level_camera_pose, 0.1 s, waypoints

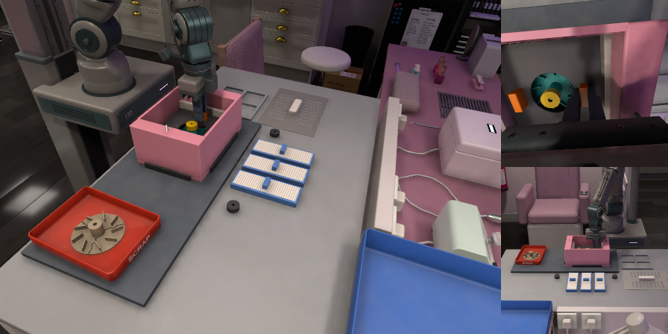R -108 461 736, 1 100 3, 35 -3 94, 11. Base. Camera 1399, 3 65 76, 100 -5 0
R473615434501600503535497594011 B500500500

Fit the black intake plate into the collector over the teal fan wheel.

R473617434501600503535497594000
